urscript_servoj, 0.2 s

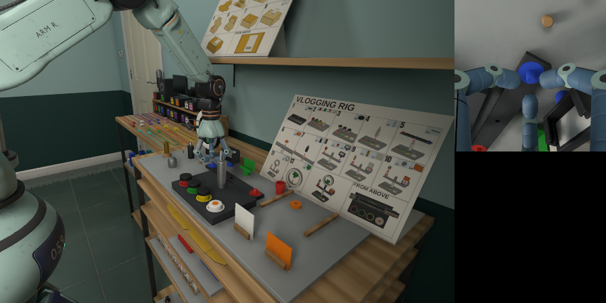R joints -27 41 89 -6 42 15, 481 252 864, 1 -1 -100, 96 28 0, 24, tips 0 -20 132, 17 10 132, -17 10 132. Torso joints 279. Base. Camera 281 -512 1195, 30 89 -35, 95 -32 1
servoj([-0.4711, 0.7239, 1.5604, -0.1086, 0.7412, 0.2650])
rq_move(212)
set_thumb([0.000, -0.020, 0.132])
set_index([0.017, 0.010, 0.132])
set_middle([-0.017, 0.010, 0.132])
set_torso([0.279])
set_base([0.000, 0.000, 0.0000])

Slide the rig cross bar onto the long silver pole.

servoj([-0.4665, 0.7447, 1.5530, -0.0965, 0.7282, 0.2523])
rq_move(215)
set_thumb([0.000, -0.017, 0.132])
set_index([0.015, 0.009, 0.133])
set_middle([-0.015, 0.009, 0.132])
